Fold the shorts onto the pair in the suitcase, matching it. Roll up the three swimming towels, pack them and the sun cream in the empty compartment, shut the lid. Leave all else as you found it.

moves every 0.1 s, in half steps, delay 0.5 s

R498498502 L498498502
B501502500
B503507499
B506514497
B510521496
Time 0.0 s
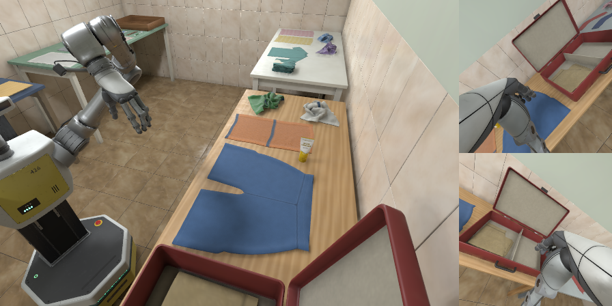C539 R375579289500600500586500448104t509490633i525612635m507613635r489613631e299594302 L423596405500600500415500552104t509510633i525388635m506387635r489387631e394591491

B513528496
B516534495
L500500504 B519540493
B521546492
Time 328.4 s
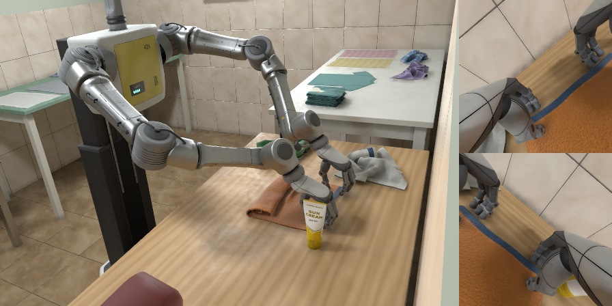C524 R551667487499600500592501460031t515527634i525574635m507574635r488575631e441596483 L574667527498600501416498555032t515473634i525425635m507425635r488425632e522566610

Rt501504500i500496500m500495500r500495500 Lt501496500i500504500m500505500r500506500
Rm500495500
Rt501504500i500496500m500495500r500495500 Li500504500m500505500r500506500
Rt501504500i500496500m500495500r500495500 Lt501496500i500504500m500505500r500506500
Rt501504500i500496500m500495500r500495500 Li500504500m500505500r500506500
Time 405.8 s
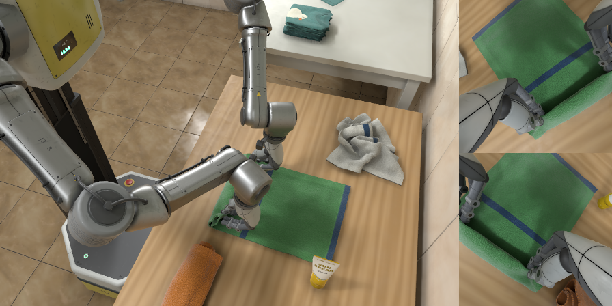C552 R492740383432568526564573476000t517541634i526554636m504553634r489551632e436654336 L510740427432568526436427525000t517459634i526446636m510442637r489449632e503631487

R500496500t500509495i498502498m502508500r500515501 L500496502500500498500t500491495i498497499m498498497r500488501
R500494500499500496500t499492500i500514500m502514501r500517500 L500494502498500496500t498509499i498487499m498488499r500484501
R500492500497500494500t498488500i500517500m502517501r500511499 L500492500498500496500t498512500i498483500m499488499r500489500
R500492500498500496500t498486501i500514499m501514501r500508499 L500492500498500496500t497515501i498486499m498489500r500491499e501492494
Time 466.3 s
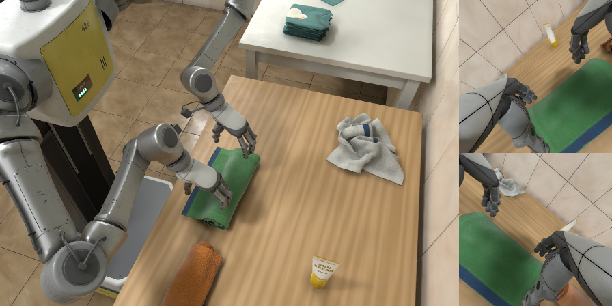C552 R478727392496600500596504472090t510498634i525605636m506605635r488604632e420678317 L495727434497600502411496545091t510502634i525396636m507396635r489395632e507637517

R504498499
hold
hold
hold
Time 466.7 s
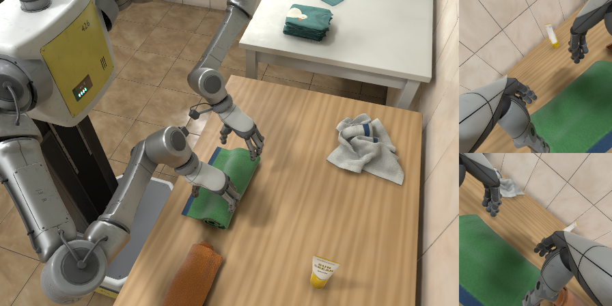C552 R484727389496600500596504472090t510498634i525605636m506605635r488604632e421675317 L501727432496600502412496547091t510502634i524396636m507396635r489395632e508634517

hold
R498506502t500501500i500498500m500498500r500499500 L500504500500500498500t500499500i500501500m500502500r500502500
R500512502500500498500t500505500i500497500 L502512500t500498500m500501500
R502520500499500496500t500500499i500499500 L504522499498502496500t500486501i500507501m500504500r500501500
R502528500499502496500t500503500i500498500m500498500 L506528499t500500499i500501500m500501500
R502536502t500498500i500501500m500499500 L504536501498502496500t499497500i500501500m500502500
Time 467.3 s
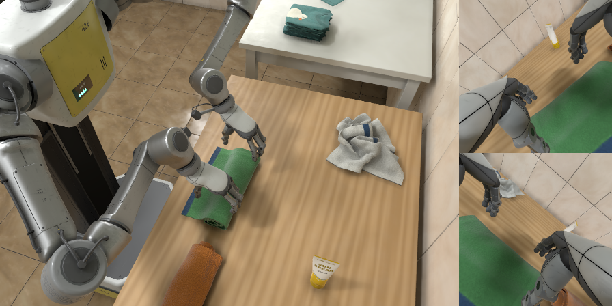C552 R485727389497600500596503472090t510498634i525605636m506605635r488604632e421675316 L501727432497600502412496547091t510502634i524396636m507396635r489395632e508634517

R502542500498500496500m500501500 L504540501t499506499i500497499m500499500e498536496
R502538500i500501500m500501500 L502538500e499528492
R500530500 L500532498e499526490
R498524500 L500524500e499518496
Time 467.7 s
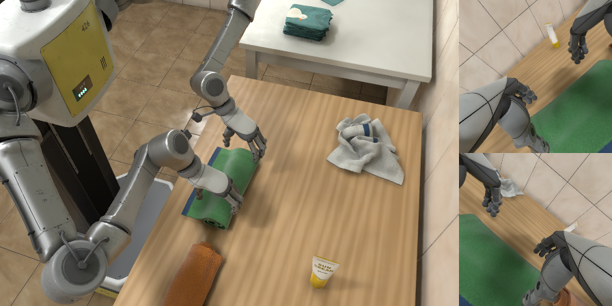C552 R485730389498600500596502472085t510501634i525602636m506603635r488604632e420677317 L502730431498600501412498547085t510498635i524398636m507397635r489397632e508637517

R498514500 L498514502
R498508500 L498508502
hold
hold
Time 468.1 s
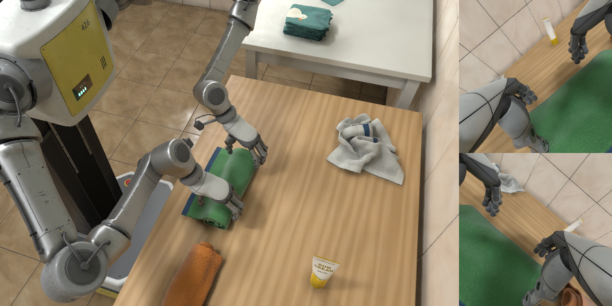C552 R486738389500600499596500472087t510499634i525603636m506603635r488604632e418682319 L504738431500600500412500548085t510499634i525398636m507398635r489397632e507644516

hold
hold
Rt500501500i500499500m500498500r500499500 Lt500499500i500501500m500502500r500501500
Rt501504500i500496500m500495500r500496500 Lt501496500i500504500m500505500r500504500
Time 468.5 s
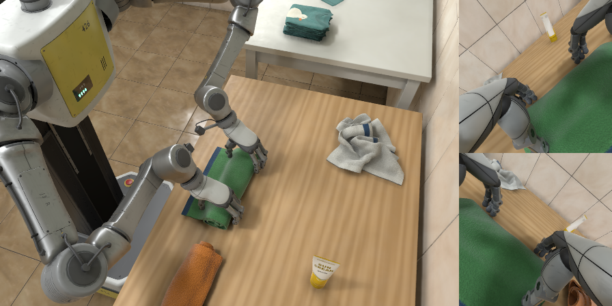C552 R486743389500600499596500472087t510499634i525603636m506603635r488604632e417684319 L504743431500600500412500548087t510500634i525397636m507398635r489397632e507647516

Ri500496500m500495500 Li500504500
Rt501504500i500496500m500495500r500496500 Lt501496500i500504500m500505500r500504500
Rt501504500i500496500m500495500r500496500 Lt501496500i500504500m500505500r500504500
Rt501504500i500496500m500495500r500496500 Lt501496500i500504500m500505500r500504500
Rt501504500i500496500m500495500r500496500 Lt501496500i500504500m500505500r500504500
Rt501504500i500496500m500495500r500496500 Lt501496500i500505500m500505500r500504500
Rt501504500i500496500m500495500r500495500 Lt501496500m500505500r500504500
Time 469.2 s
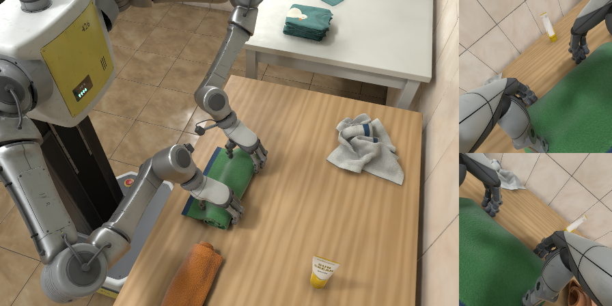C552 R486743389500600499596500472080t511502634i525600636m506599635r488601632e417684319 L504743431500600500412500548080t511497634i524401636m507402635r489400632e507647516

Rt501504500i500495500m500495500r500495500 Lt501496500i500505500m500505500r500505500
Rt501504500i500495500m500495500r500495500 Lt501496500i500505500m500505500r500505500
Rt501504500i500495500m500495500r500495500 Lt501496500i500505500m500505500r500505500
Rt501505500i500495500m500495500r500495500 Lt501496500i500505500m500505500r500505500
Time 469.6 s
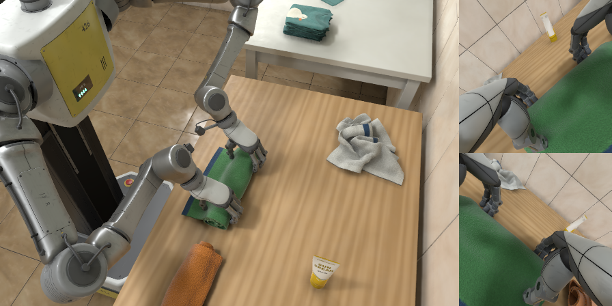C552 R486743389500600499596500472071t511507634i525595636m506593635r489596632e417684319 L504743431500600500412500548070t512493634i524405635m506408635r489404632e507647516

Ri500495500m500495500r500495500 Lt501496500i500505500m500505500r500505500
Rt501504500i500495500m500495500r500495500 Lt501496500i500505500m500505500r500505500
Rt501504500i500495500m500495500r500495500 Lt501496500i500505500m500505500r500505500
Rt501504500i500495500m500495500r500494500 Lt501496500i500505500m500505500r500506500
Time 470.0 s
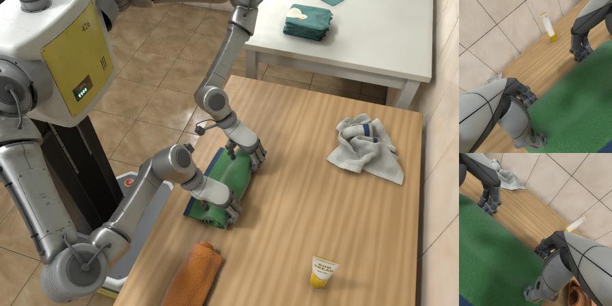C552 R486743389500600499596500472060t512511634i525589636m506587635r489590632e417684319 L504743431500600500412500548060t512488634i524411635m506414636r489410632e507647516

Rt501504500i500495500m500495500r500494500 Lt501496500i500505500m500505500r500506500
Rt501504500i500494500m500495500r500494500 Lt501496500i500505500m500505500r500506500
Rt501504500i500494500m500495500r500494500 Lt501496500i500505500m500505500r500506500
Rt501504500i500494500m500495500r500494500 Lt501496500i500506500m500505500r500506500
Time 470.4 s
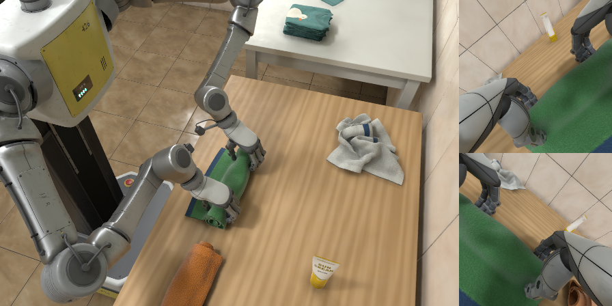C552 R486743389500600499596500472050t513516634i525583636m506580635r489584632e417684319 L504743431500600500412500548049t513484634i524417636m506420636r489416632e507647516

Rt501504500i500494500m500495500r500494500 Lt501495500i500506500m500506500r500506500
Rt501505500i500494500m500495500r500494500 Lt501495500i500506500m500506500r500506500
Rt501505500i500494500m500494500r500494500 Lt501495500i500506499m500506499r500506500
Rt501506500i500493499m500494499r500494500 Lt501494500i500506499m500506499r500506500
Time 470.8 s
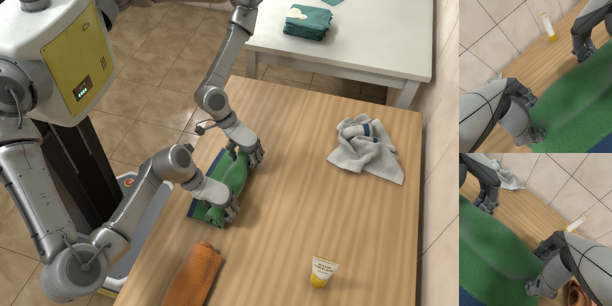C552 R486743389500600499596500472040t514520634i525578636m506575635r489577632e417684319 L504743431500600500412500548040t514480634i524422636m506425636r489423632e507647516

Rt501506500i500493499m500494499r500494500 Lt501494500i500506500m500506500r500506500
Rt501507500i500493500m500494500r500494499 Lt501493500m500505500r500506499
Rt501503500i500494500m500494500r500493499 Lt501497500i500505500m500506500r500507499
Ri500493499m500493499r500494499 Li500507499m500507499r500506500
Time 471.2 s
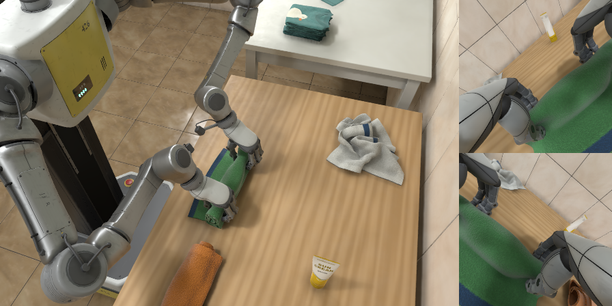C552 R486743389500600499596500472031t514523634i525570636m506569636r489569632e417684319 L504743431500600500412500548030t514477634i525429636m506432636r489431632e507647516

Ri499491499m500492499r500494500 Li500507499m500507499r500505500
Ri499492499m500492499r500494500 Li500507499m500507499r500506500
Ri499492499m500492499r500494500 Li500506500m500507499r500506499
Ri499495499m500491498r500495499 Li499507500m500507499
